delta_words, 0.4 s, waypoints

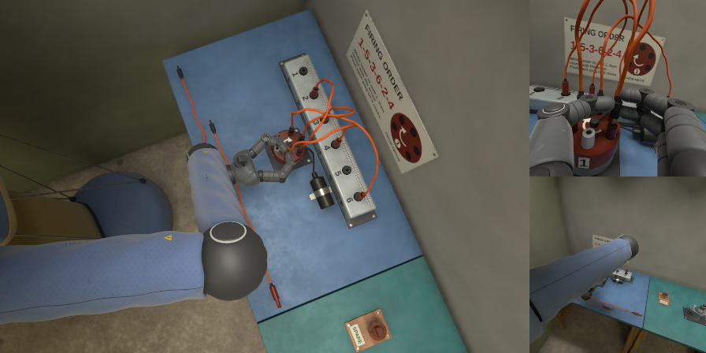R 74 974 247, 93 2 36, 36 -11 -93, 6, tips 0 -16 158, 15 12 160, -15 13 161. Base. Camera 1121, 0 98 18, 100 0 0

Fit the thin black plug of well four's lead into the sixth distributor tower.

R right 2 down 10 tipnear 1 close 6t500515491i500487493m500486492 B500500500
